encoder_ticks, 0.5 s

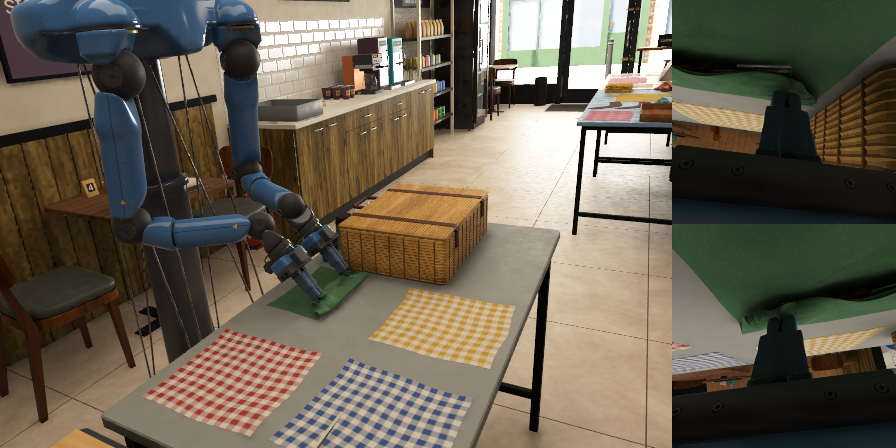R joints -36 -13 103 -28 -57 44, 451 -59 839, 67 0 -74, 0 100 0, 2. L joints -30 -17 107 -24 -54 37, 443 94 843, 67 0 -74, 0 100 0, 2. Torso joints 740. Base. Camera 1115 -1030 1451, -49 80 -34, 87 49 -7
1644,1900,3217,1727,1403,2552,2,1711,1854,3265,1775,1430,2473,2,740,0,0,2048

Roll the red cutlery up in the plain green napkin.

1640,1895,3214,1716,1415,2566,0,1705,1850,3260,1758,1445,2488,0,740,0,0,2048
